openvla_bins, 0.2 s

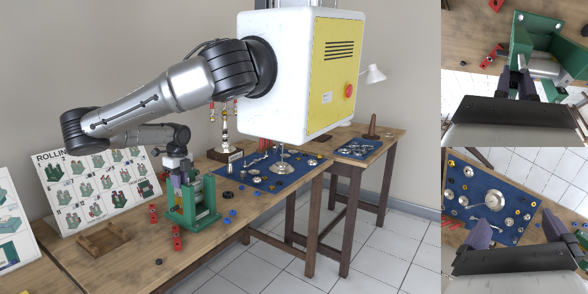R 244 -143 1338, 39 88 25, -12 32 -94, 94. L -142 123 1074, 2 95 32, 68 -25 69, 19. Base. Camera 625, -2 -95 -32

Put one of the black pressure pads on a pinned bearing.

128 128 128 128 128 128 255 128 128 128 128 128 128 92 128 128 128
